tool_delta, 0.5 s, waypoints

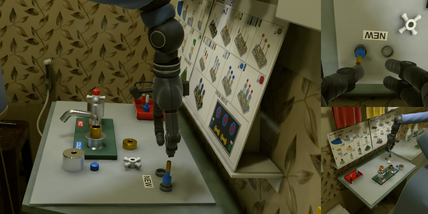R 58 390 868, 12 99 11, -17 -9 98, 30, tips 0 -27 176, 15 26 178, -15 25 178. Camera 510, 3 33 94, 100 -10 0

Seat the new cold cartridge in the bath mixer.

R500471500501500501500t500500500i500499500m500500500
